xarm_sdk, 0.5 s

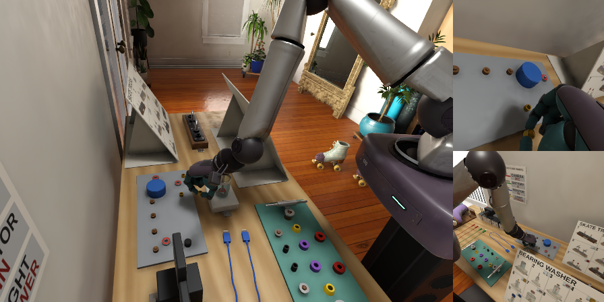R 520 -140 54, 4 -2 -100, 87 -50 4, 4, tips 18 30 106, 19 54 108, 7 44 69, -9 41 62, -21 40 55. Base. Camera 497 379 562, -7 -83 -56, -100 3 8
arm.set_servo_cartesian([519.6, -139.7, 53.7, 177.5, -0.1, 60.2])
arm.set_gripper_position(34)
arm.move_thumb(17.7, 30.2, 106.2)
arm.move_index(18.7, 54.5, 108.2)
arm.move_middle(6.6, 43.6, 68.9)
arm.move_ring(-9.5, 40.6, 61.8)
arm.move_little(-21.1, 40.1, 55.3)
base.move(0.0, 0.0, 0.0)

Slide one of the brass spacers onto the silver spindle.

arm.set_servo_cartesian([451.8, -176.7, 123.7, 177.5, -0.1, 60.2])
arm.set_gripper_position(8)
arm.move_thumb(17.7, 32.2, 105.2)
arm.move_index(19.7, 50.5, 106.2)
arm.move_middle(6.6, 44.5, 66.4)
arm.move_ring(-10.2, 41.9, 58.7)
arm.move_little(-21.3, 40.4, 54.0)
base.move(-0.1, 0.0, 0.0)
